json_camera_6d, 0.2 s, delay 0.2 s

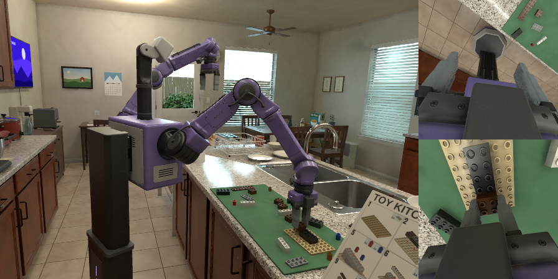R 330 305 1031, -3 98 18, -95 3 -31, 30. L 0 -272 1493, -3 98 18, 66 15 -74, 94. Base. Camera 523, 3 -98 -18
{"right": {"position": [0.330, 0.305, 1.031], "rotation": [0.310, 0.179, -0.934, -0.950, 0.027, -0.310], "gripper": 0.030}, "left": {"position": [0.000, -0.272, 1.493], "rotation": [0.751, -0.095, 0.653, 0.659, 0.153, -0.736], "gripper": 0.094}, "base": [0.000, 0.000, 0.000]}

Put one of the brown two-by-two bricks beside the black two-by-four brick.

{"right": {"position": [0.331, 0.318, 1.033], "rotation": [0.310, 0.178, -0.934, -0.950, 0.028, -0.310], "gripper": 0.000}, "left": {"position": [0.000, -0.272, 1.493], "rotation": [0.751, -0.095, 0.653, 0.660, 0.152, -0.736], "gripper": 0.094}, "base": [0.000, 0.000, 0.000]}
